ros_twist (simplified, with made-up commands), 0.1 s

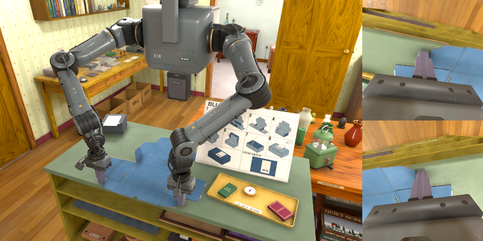R 464 -178 12, 0 0 -100, 0 -100 0, 0. L 460 188 12, 0 1 -100, 1 -100 -1, 0. Base. Camera 1139 438 763, -82 -31 -47, -35 94 1

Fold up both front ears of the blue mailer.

right_twist: {linear: {x: -0.005, y: 0.019, z: 0.005}, angular: {x: 0.00, y: 0.00, z: 0.00}}
right_gripper: {position: 0.000}
left_twist: {linear: {x: 0.004, y: -0.022, z: -0.006}, angular: {x: -0.04, y: 0.08, z: 0.01}}
left_gripper: {position: 0.000}
cmd_vel: {linear: {x: 0.000, y: 0.000}, angular: {z: 0.00}}
